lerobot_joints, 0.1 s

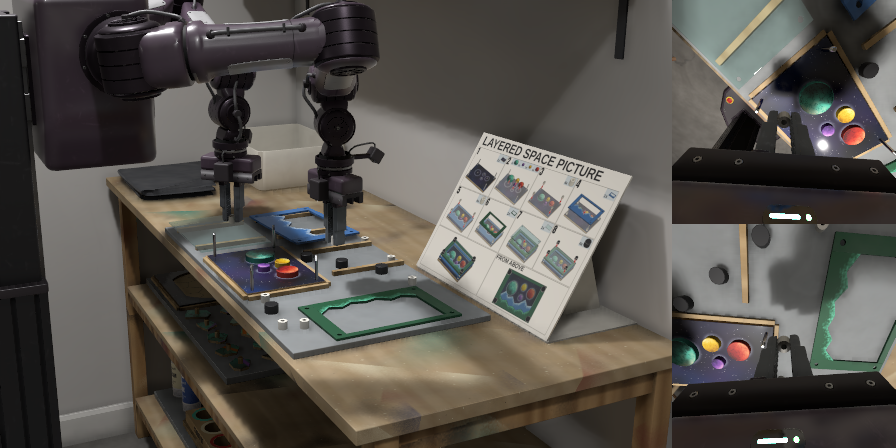R joints 97 26 -112 101 -70 2 -26, 452 -92 113, 0 0 -100, 17 -98 0, 14. L joints 102 37 -119 129 -67 -6 43, 333 132 113, 0 0 -100, 71 -70 0, 15. Torso joints 786. Base. Camera -229 -1536 609, 41 87 -28, 90 -43 0
{"right_j1.pos": 97.2, "right_j2.pos": 26.4, "right_j3.pos": -112.3, "right_j4.pos": 101.1, "right_j5.pos": -70.1, "right_j6.pos": 2.4, "right_j7.pos": -26.1, "right_grip.pos": 13, "left_j1.pos": 102.2, "left_j2.pos": 37.3, "left_j3.pos": -119.1, "left_j4.pos": 128.5, "left_j5.pos": -67.1, "left_j6.pos": -5.6, "left_j7.pos": 43.1, "left_grip.pos": 13, "t1.pos": 786.4, "forward.pos": 0.0, "left.pos": 0.0, "turn_left.pos": 0.0}

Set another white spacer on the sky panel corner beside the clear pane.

{"right_j1.pos": 97.0, "right_j2.pos": 23.8, "right_j3.pos": -111.9, "right_j4.pos": 103.3, "right_j5.pos": -70.0, "right_j6.pos": 1.7, "right_j7.pos": -20.4, "right_grip.pos": 0, "left_j1.pos": 102.5, "left_j2.pos": 40.7, "left_j3.pos": -120.7, "left_j4.pos": 133.5, "left_j5.pos": -67.4, "left_j6.pos": -8.0, "left_j7.pos": 44.0, "left_grip.pos": 0, "t1.pos": 786.9, "forward.pos": -0.1, "left.pos": 0.0, "turn_left.pos": 0.0}
